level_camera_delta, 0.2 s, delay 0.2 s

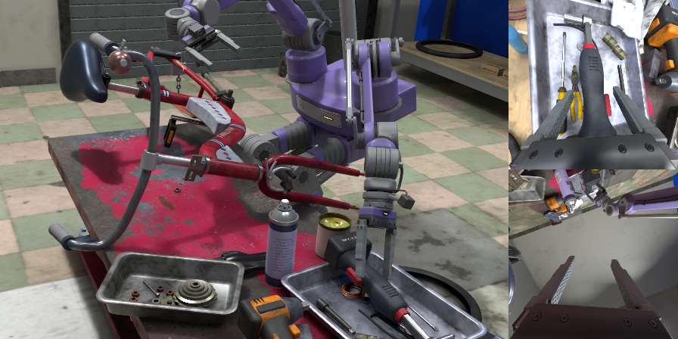R -53 392 1550, 55 14 -82, 79 -43 45, 70. L 297 745 1171, -5 85 -53, -79 -36 -50, 76. Camera 815, 2 40 91, 100 -6 0

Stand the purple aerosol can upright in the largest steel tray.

R500500500 L490444530507488513504
